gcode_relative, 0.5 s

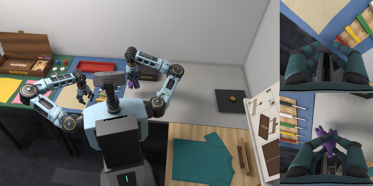R 443 -163 179, 0 0 -100, -12 -99 0, 2, tips 19 1 129, 19 20 130, -19 20 130, -19 -1 130. L 385 176 111, 0 0 -100, 35 -94 0, 30, tips 19 23 131, 19 -23 131, -19 -23 131, -19 23 131. Base. Camera -694 -6 1279, 67 -12 -74, -21 -98 -3

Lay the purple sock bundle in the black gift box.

T1 G91 G1 X0.3 Y-0.2 Z-0.2 A0.0 B0.0 C0.0 S0.0
T2 G91 G1 X0.3 Y-0.1 Z-0.1 A0.0 B0.0 C0.0 S30.0
M100 (base) -3.5 4.2 3.6
